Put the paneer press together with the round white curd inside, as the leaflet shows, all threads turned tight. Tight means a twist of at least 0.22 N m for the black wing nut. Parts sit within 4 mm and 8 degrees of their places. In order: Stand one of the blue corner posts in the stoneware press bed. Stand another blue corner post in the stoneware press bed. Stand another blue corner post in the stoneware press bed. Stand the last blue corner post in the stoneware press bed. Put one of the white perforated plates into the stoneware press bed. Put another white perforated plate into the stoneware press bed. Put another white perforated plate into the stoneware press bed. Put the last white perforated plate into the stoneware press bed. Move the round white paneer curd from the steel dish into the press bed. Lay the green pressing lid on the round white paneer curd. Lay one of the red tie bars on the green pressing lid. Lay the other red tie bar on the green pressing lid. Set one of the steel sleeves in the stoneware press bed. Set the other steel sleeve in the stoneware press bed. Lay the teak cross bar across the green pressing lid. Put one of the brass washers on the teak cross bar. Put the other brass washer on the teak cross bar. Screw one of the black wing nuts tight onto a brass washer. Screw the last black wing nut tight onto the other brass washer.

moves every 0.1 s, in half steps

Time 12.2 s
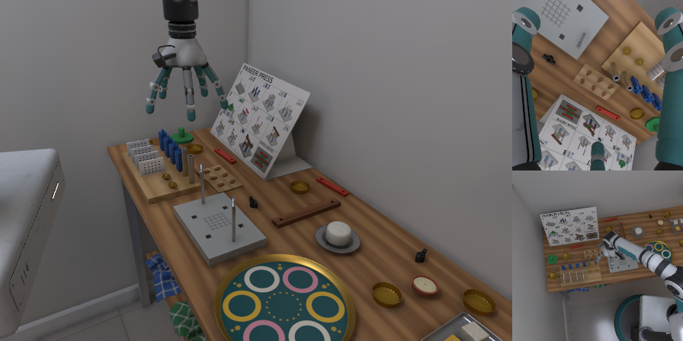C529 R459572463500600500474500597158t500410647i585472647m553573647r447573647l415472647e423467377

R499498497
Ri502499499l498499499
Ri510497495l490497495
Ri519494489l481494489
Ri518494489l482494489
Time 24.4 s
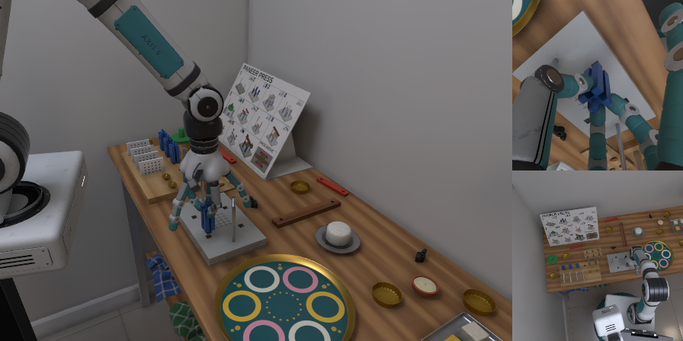C529 R474620423500600500450500587020t500479646i589471645m510513646r490513646l411471645e410484395

hold
R498504499498500499500
R497510503496500499500
R497512503
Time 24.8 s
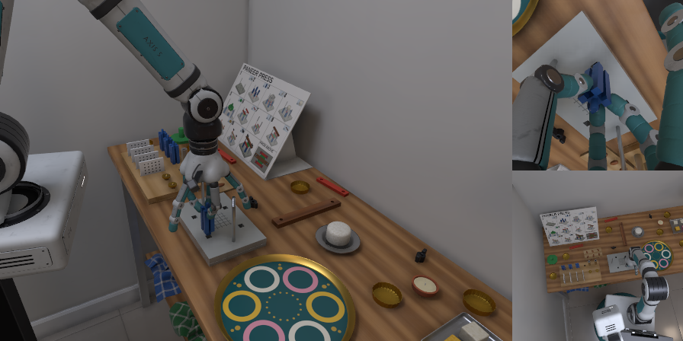C529 R474622424501600498450502586020t500479646i589471645m510513646r490513646l411471645e410484396

R498510499
R499508497
R499510497m501490496
R499514497
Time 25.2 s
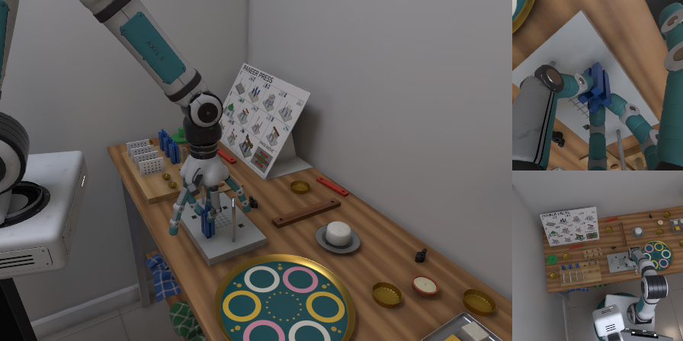C529 R474624424501600498450502586020t500479646i589471645m510513646r490513646l411471645e412485397

R499518497
R499512497
R499506497
Rt500514493r499490496
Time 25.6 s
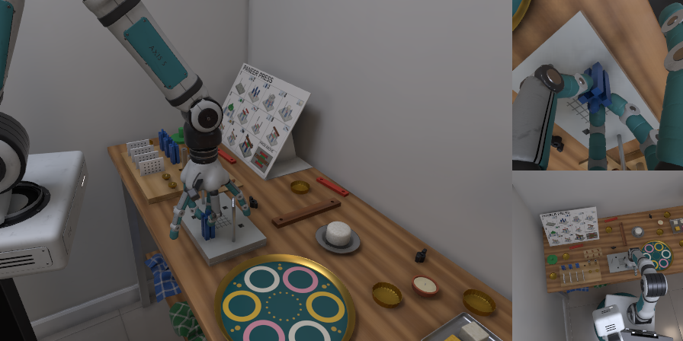C529 R474627424501600498450502587020t500479646i589471645m510513646r490513646l411471645e414485398

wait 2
R499500497t500507497m500495498r500495498
R499498497t500499500m500499500r500499500
Rm501500500r499500500
Rm501501500r499501500
Rt500500499
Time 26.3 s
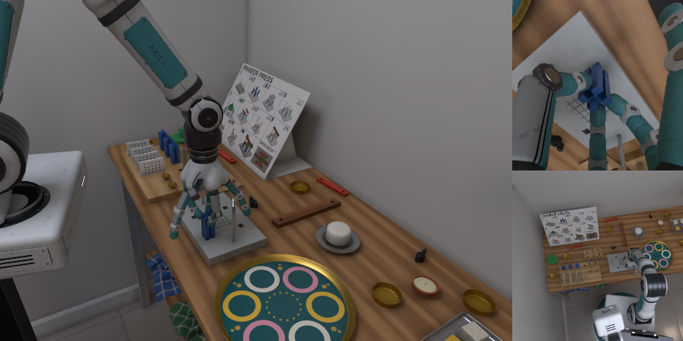C529 R474626424501600498450502586023t500477646i589471645m510514646r490514646l411471645e414485398

Rt500499500m501501500r499501500
R499496497t500495500i502499499m504504500r496504500l498499499
R499492497t500490500i512496493m508510500r492510500l488496493
R499480497t500489500i513496492m508511500r491512500l487496492
R498462499500504500500t500493501i513496492m506509501r494509501l487496492
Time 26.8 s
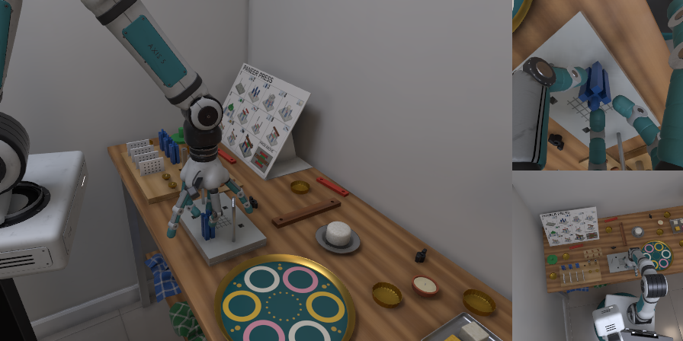C529 R474625424501600498450502587042t500468646i597469641m516522646r484522646l403469641e413485397

R496428505501514498500t500498501i511496492l489496492
R492402514501526498500t500501500i509497494l491497494
R482402542500538500500i507498494l493497494
R471422575502544501500i506498495l494498495
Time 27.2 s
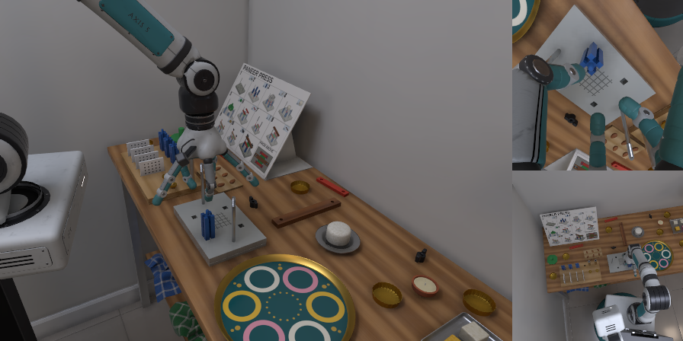C529 R472607428502600498467502594050t500466647i609465633m519526647r481527647l391465632e400482392

R464452600502546501500
R458478610501546503500
R456492614501546503500
R457498616502546501500
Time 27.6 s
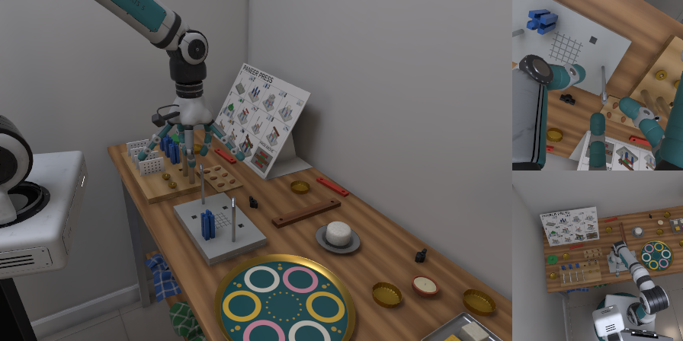C529 R463600451501600498501502600050t500466646i613463629m519527647r481527647l387463629e399482395

R455500616502546501500
R455502616502544501500
R455502616503544499500
R455502616504546500500
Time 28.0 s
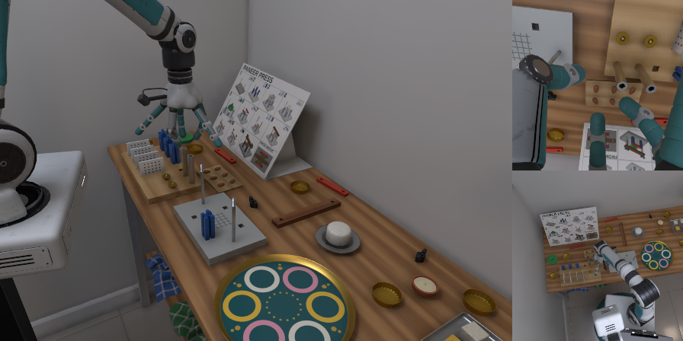C529 R453600477501600498534502594050t500466646i613463629m519527647r481527647l387463629e403484406

R455500616504546501500
R458502615504546501500
R458512615502546501500
R458526608502546501500
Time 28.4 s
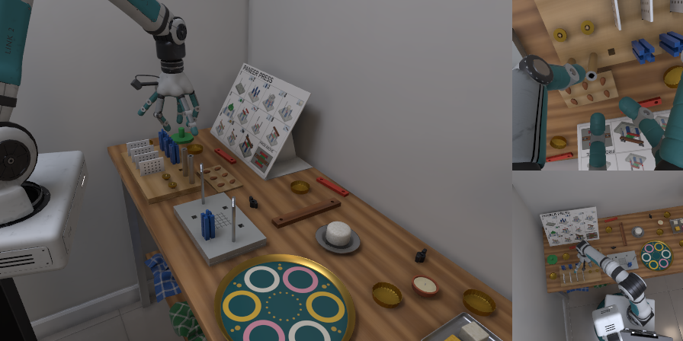C529 R444601502500600498565501576050t500466646i613463629m519527647r481527647l387463629e405490421

R465552591503544499500
R473574569504542500500
R485572539504532501500
R493552512502518501500
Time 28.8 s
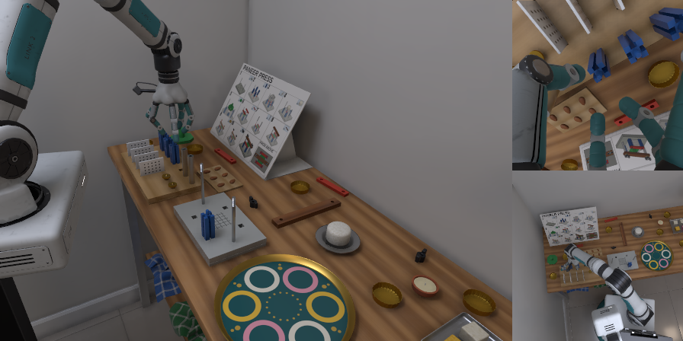C529 R437614518500600499584501554050t500466646i613463629m519527647r481527647l387463629e407498436

R498526499503508499500
hold
R499500497
hold
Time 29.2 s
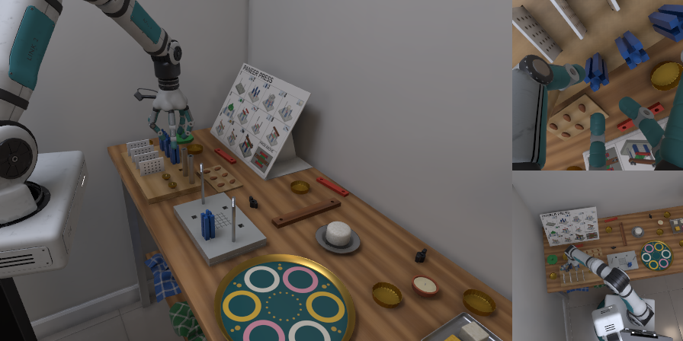C529 R437617518500600500586500551050t500466646i613463629m519527647r481527647l387463629e408499437

hold
hold
R501514498t500503500m498497500r502497500
R501530498t500504500m497496500r503496500
R499534497t500504500m497496500r503496500
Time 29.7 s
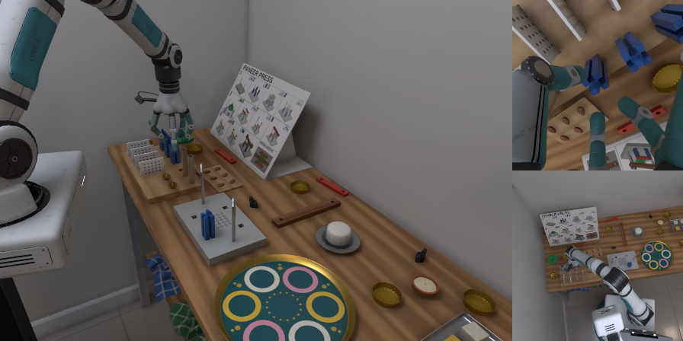C529 R438621518500600500586500551046t500469646i613463629m518525647r482525647l387463629e408500439

R500528496t500504500m497496500r503495500
R500522496t500504500m497496500r503495500
R499516497t500504500m497496500r503495500
R498510499t500504501m497495500r504495500
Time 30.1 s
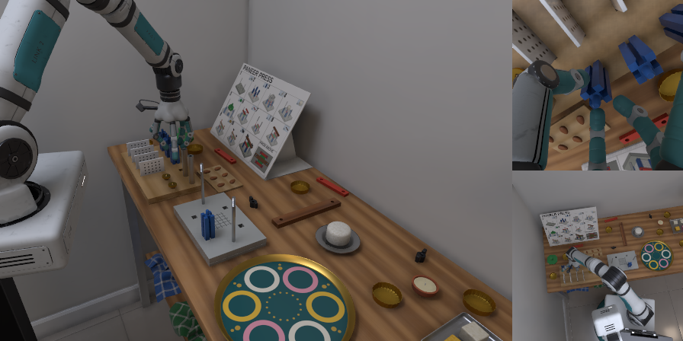C529 R438627518500600500586500551035t500474646i613463629m515520647r485520647l387463629e409502441

R498506499t500504501m497495500r504495500
R499504497t500505500m497495500r504495500
Rt500506500m496495500r504495500
Rm496495499r502497499
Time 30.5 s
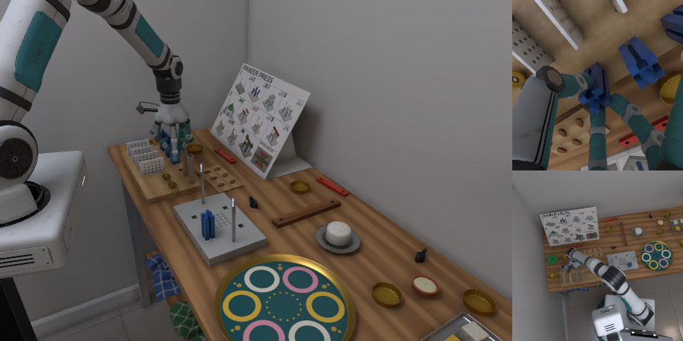C529 R438628518500600500586500551024t500478647i613463629m512516647r489515648l387463629e409503441

Rt500504498m498497498r502497498
Rt500509495i496501504m496494495r504493495l504502504
Rt500513492i494502505m494491493r507489493l506502505
R499496497t500514492i494502505m494490493l506502505
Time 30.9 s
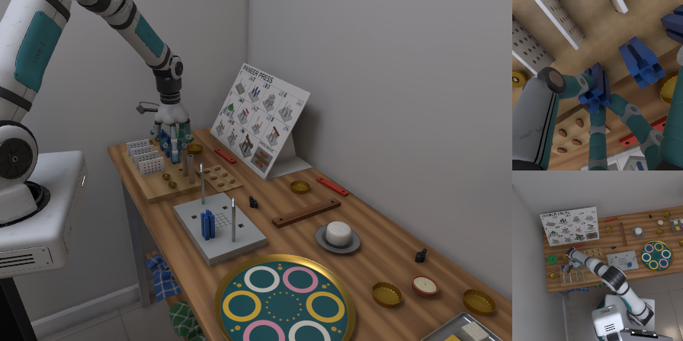C529 R438628518500600500586500551021t500479647i610464632m510515646r490514647l390464632e409503441

R499480497i494502505m494490495r507489494l506502505
R501462498i494502505l506502505
R504448495i494502505r506489494l506502505
R509442488i494502504l506502504
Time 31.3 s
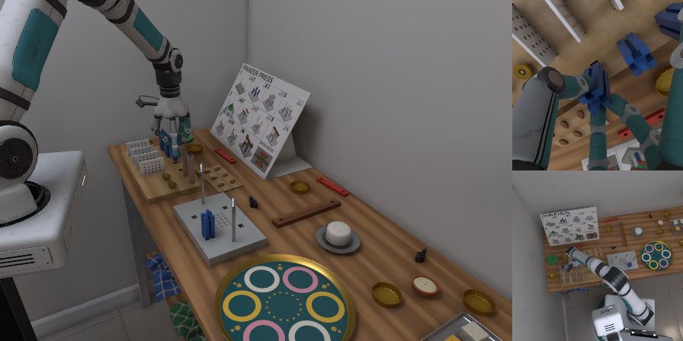C529 R438621518500600500586500551021t500480646i603466638m510514647r491514647l397467638e409500438

R522446483i494502504l506502504
R535456477
R544466474i495502503m495490494l505502503
R549476472
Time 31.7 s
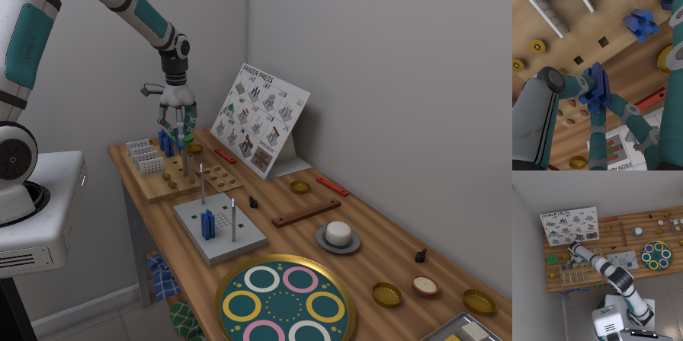C529 R445612514500600500586500551021t500480646i597468641m510514647r491514647l403469642e410497433

R553484469501500498500
R552488464i497501502l503501502
R549492461501502498500
R548494459
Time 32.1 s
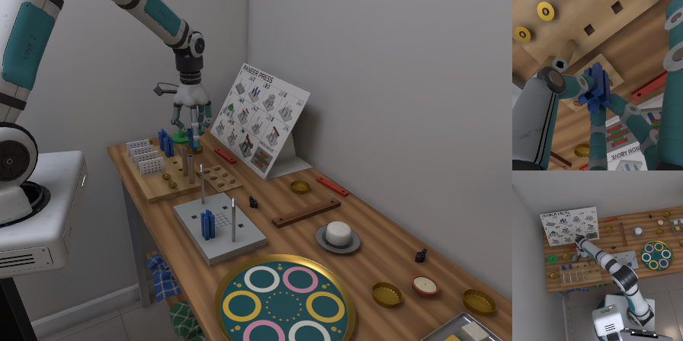C529 R457610507501600501586499550021t500480647i593470644m510514646r491514647l407470644e413495429

R545496455
R541498454i500500499r505488493l500500499
R540500451
R540500451
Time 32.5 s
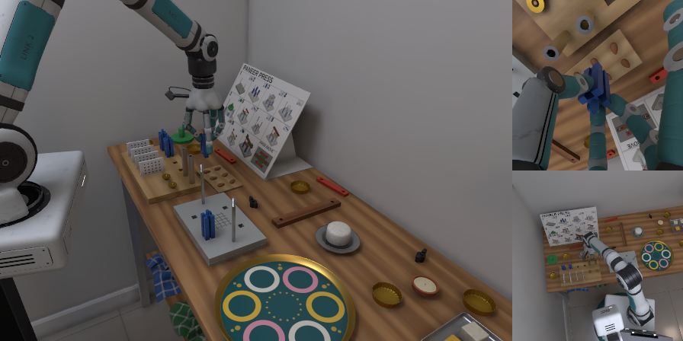C529 R467610497501600501587499550020t500479647i592470644m510514646r490513647l408470644e416494425

R537500448i497501501m496490495r505489494l503501501
R535502447
R534502446
R534504446
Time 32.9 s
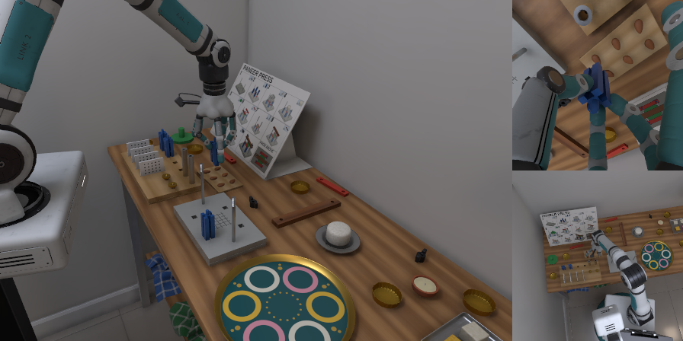C529 R475610486501600501587499550020t500479647i590471645m510514646r490513646l410471645e418493420

R534504446
R532504444
R531504443
R529504442
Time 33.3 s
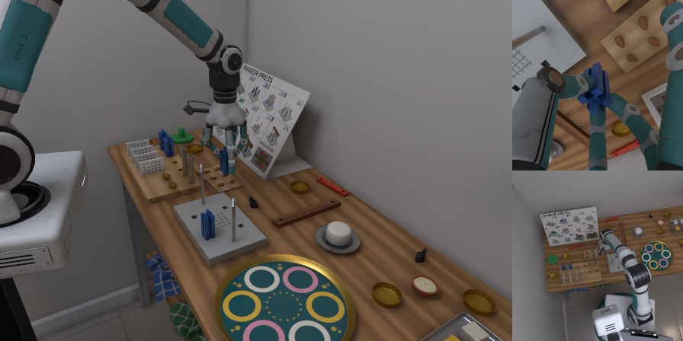C529 R482612476501600501587498550020t500479647i589471645m510514646r490513646l411471645e420492416

R526506444
R526506444
R525506441
R525506441
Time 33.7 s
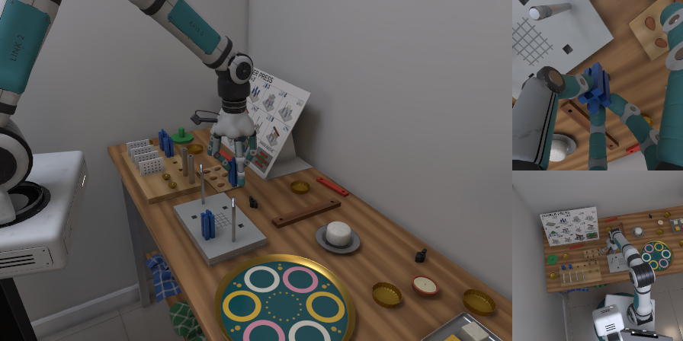C529 R489614463501600501587499550020t500479647i589471645m510514646r490513646l411471645e422491412

R523508440
R519510439t500514493m497489495r504489494
R515510439
R511510438
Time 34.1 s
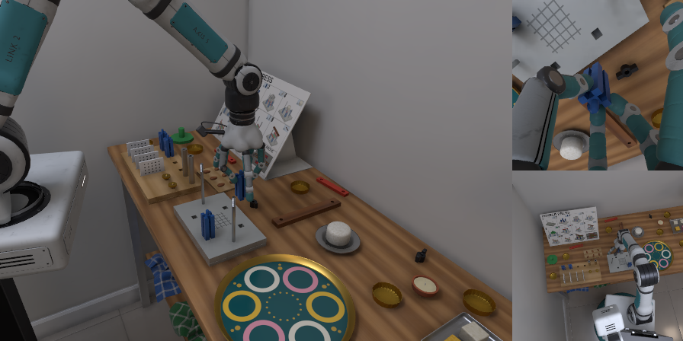C529 R494616450501600501587498550021t500479647i589471645m511514646r490513646l411471645e424491408

R505510438497498501500
R500510438
R496512445
R493510457
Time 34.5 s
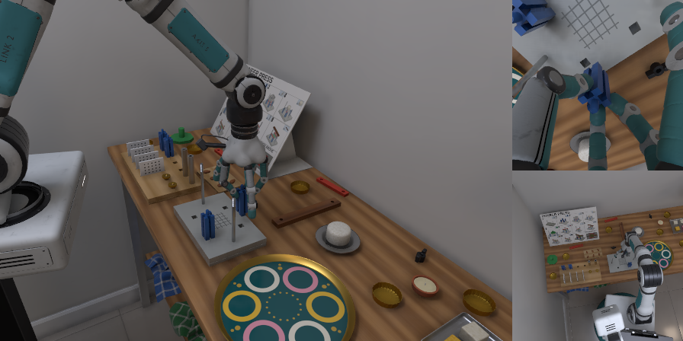C529 R495619438500600500586500551021t500479647i589471645m511514646r490513646l411471645e424490403

R495508474
R497506490
hold
hold
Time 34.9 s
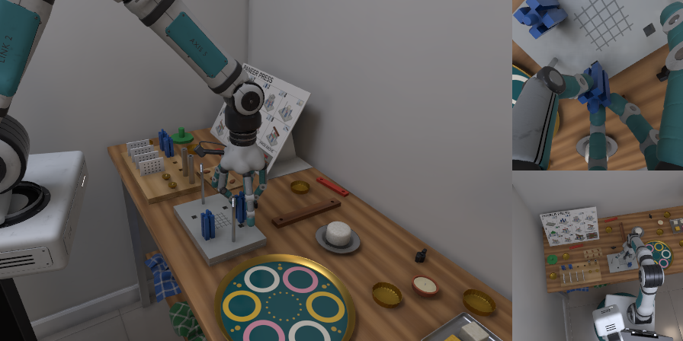C529 R494621435500600500586500551021t500479647i589471645m511513646r490513646l411471645e425490403

hold
R499502497499500502500
R501506498499500504500
R501510498r503488494
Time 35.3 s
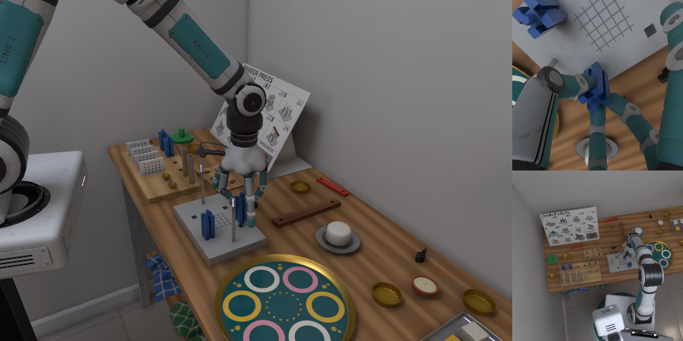C529 R494622435499600499586501551021t500479647i589471645m511513646r490513646l411471645e426491403

R498510499
R498508499
R499508497
R499512497
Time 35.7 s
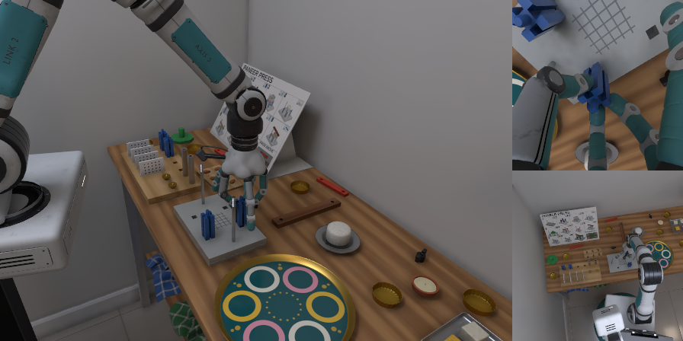C529 R494624435499600499586501551020t500479647i589471645m510513646r490513646l411471645e427491404

R499516497
R499512497
R499506497
hold
hold
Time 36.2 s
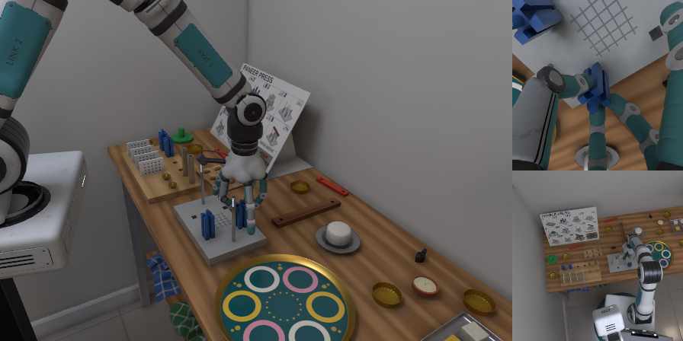C529 R494627435499600499586501551022t500478647i589471645m511514646r490514647l411471645e429492405

Rt500508496m499495497r501494497
R499498497t500501500m500499500r500499500
Rt500499500m500501500r500501500
Rm501501500r499501500
Rt500499500
Rm501501500r499501500
R498496499t500495500i502499499m504504500r496504500l498499499
R498490499t500491499i511496494m506508500r493509500l489496494
R499480497t500489499i516495491m507510500r492510500l484495491
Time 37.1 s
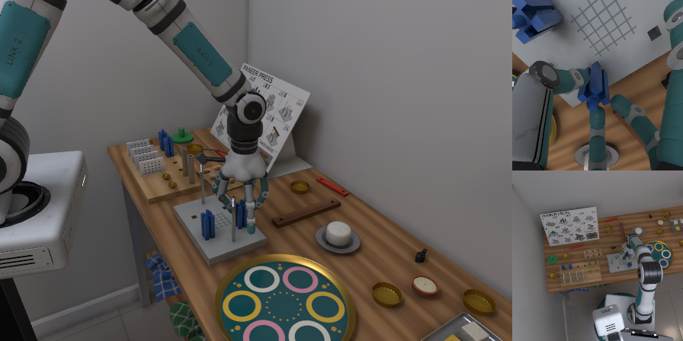C529 R494625435499600499586501551037t500471647i595469642m515520646r485520647l405469642e428492405

R499470497i515495490m506509500r494509500l485495490
R502458501t500497500i512496491l487496490
R505448508i509497493r498503500l491497493
R506452524t500501500l494498495
